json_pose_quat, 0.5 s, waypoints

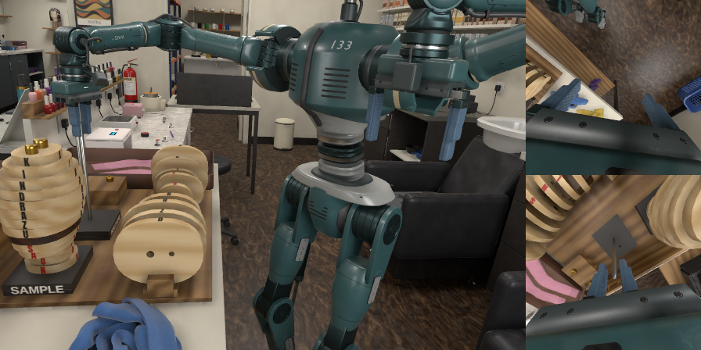R 541 -375 1083, 0 0 -100, 85 52 0, 22. L 292 335 1192, 0 0 -100, 0 100 0, 110. Base. Camera 825 606 1324, -64 -69 -34, -75 66 6
{"right": {"position": [0.541, -0.375, 1.083], "rotation": [0.001, 0.490, 0.872, 0.000], "gripper": 0.022}, "left": {"position": [0.292, 0.335, 1.192], "rotation": [0.000, 0.000, 1.000, 0.000], "gripper": 0.110}, "base": [0.000, 0.000, 0.000]}

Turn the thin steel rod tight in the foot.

{"right": {"position": [0.542, -0.375, 1.084], "rotation": [0.003, 0.381, 0.925, 0.000], "gripper": 0.006}, "left": {"position": [0.292, 0.335, 1.191]}}
